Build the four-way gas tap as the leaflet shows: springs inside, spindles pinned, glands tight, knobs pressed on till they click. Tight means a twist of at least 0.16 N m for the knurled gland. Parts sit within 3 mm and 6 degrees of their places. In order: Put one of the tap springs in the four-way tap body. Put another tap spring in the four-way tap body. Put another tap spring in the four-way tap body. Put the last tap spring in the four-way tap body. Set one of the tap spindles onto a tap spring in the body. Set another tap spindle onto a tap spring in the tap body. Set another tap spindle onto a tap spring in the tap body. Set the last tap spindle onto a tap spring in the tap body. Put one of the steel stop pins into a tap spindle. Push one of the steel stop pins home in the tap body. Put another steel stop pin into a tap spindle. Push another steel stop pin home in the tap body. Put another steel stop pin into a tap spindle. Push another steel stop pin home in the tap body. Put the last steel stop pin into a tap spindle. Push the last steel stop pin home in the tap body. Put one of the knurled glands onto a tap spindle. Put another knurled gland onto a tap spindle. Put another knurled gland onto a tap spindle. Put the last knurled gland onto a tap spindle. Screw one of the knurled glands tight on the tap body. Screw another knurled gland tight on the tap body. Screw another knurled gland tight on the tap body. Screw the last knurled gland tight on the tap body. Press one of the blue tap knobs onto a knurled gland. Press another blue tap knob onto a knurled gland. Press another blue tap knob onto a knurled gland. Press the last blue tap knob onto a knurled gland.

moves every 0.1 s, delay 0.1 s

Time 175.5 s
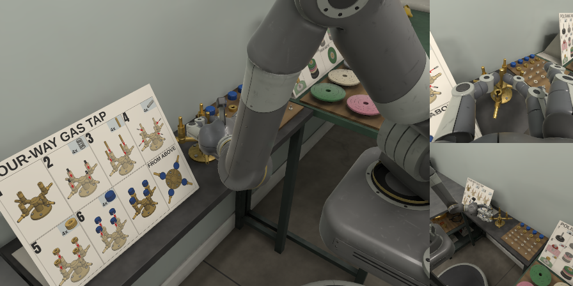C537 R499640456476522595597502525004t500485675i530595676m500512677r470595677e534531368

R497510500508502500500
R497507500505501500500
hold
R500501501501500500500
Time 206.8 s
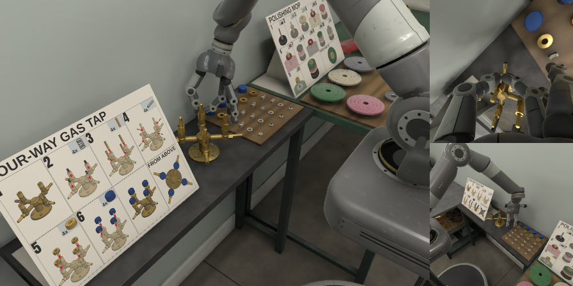C537 R495653499471594483594531512000t500487675i530598675m500510678r470598675e544524440

R514489508508503499500
R517488507511504498500
R518487505512505497500i500499500m500492496r500499500
R519487504513505497500t500506498i500498501m500490496r500498501
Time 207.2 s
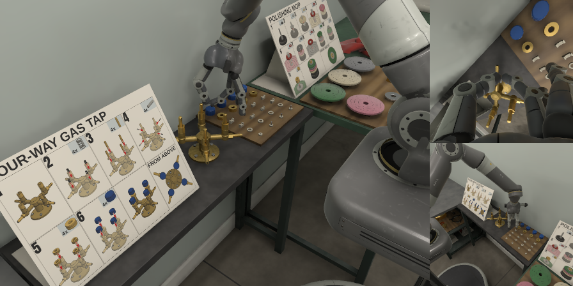C537 R502648502473596499596527510000t500487675i530598675m500510678r470598675e547517432

R519488504513505498500t500507497i500498501m500488495r500498501
R517490504511505498500t500508497i500498501m500487494r500498501
R514492503509504498500t500507497i500498501m500489495r500498501
R510494502507503498500t500508496m500487494
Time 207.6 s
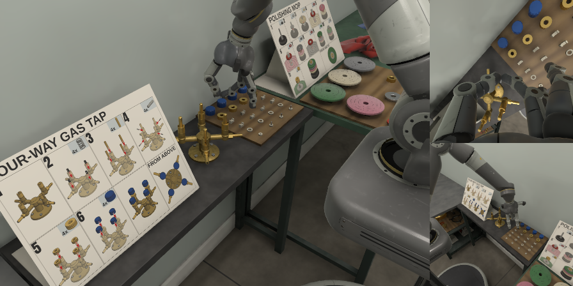C537 R510643505475595517597523508000t500488675i530596676m500510678r470596676e551510423

R507495501505502498500t500507497m500489495
R504498501503501499500t500504498m500493497
Rt500504499i500501500r500501500
Ri500502499r500501499
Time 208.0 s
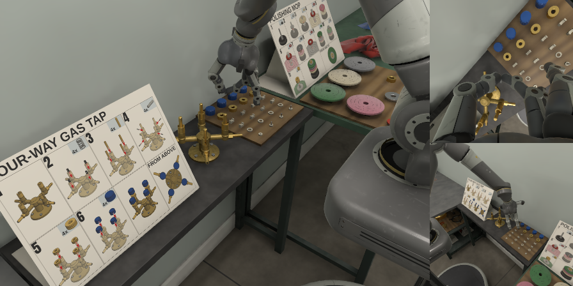C537 R512642505477595523597522507000t500487675i530595676m500510678r470595676e551509421

Rr500502499
hold
hold
R500502501501501500500
R500504501503503499500
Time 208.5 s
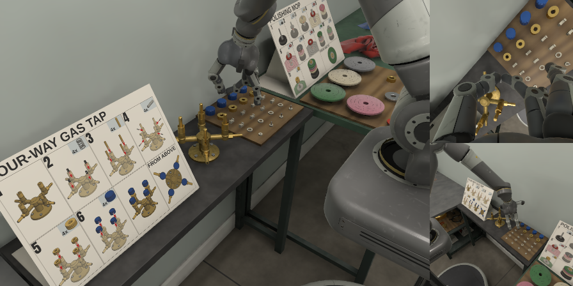C537 R512642505477595523597522507000t500487676i530597675m500510678r470597675e551509421

R500506501504504499500
R501508501505504500500
R503510501507505499500
R505510502508505499500
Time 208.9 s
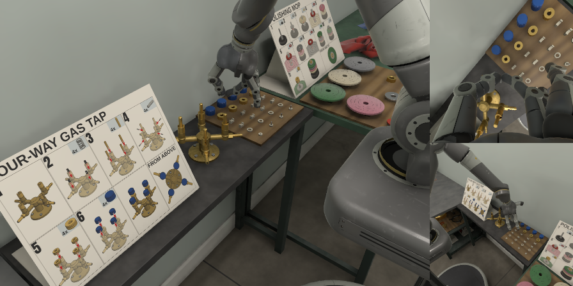C537 R512645506480593531598521503000t500487676i530597675m500510678r470597675e548510419

R505509501509506498500t500505498m500492497
R509508502510507498500m500493497
R510507500511506498500m500492497
R512506500512507497500t500506498i500499500m500490496r500499500
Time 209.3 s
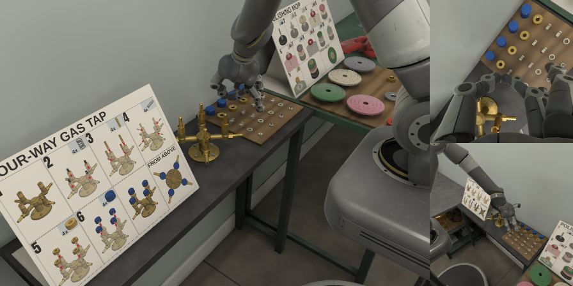C537 R516649507486588545598518496000t500487676i530597675m500510678r470597675e546511417

R513504500512507497500t500507497m500488495r500498501
R514502499512506497500t500509496i500498501m500487494
R516500499512506497500t500507497m500489495
R516499498511505497500t500508496m500487494
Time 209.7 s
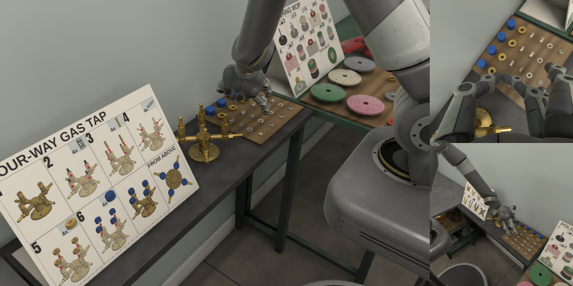C537 R522650507494579561598515490000t500488675i530596676m500510678r470596676e542513414

R514497498510504497500t500509496m500485493r500499500e493503495
R513496498509504497500t500510495m500483492
R512496498508504498500t500510496
R509497498506503498500e496502497
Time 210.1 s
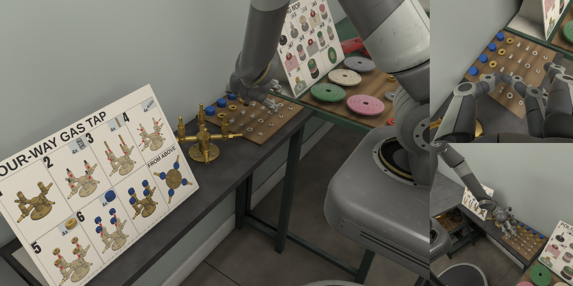C537 R529648507501569572598513486000t500488675i530595676m500510678r470594676e539514411

R506497499504502499500
R504498500503501499500t500508497m500486494
Rt500505498i500499500m500491496r500499501
Rt500504499i500501500m500493497r500501500
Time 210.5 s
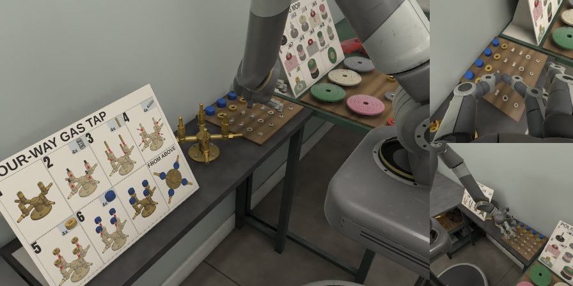C537 R531647506504565576598512484000t500488675i530595676m500510678r470594676e538514411

Ri500502499r500502500
Rr500502499
R501501499r500502499
R504503497503499499500
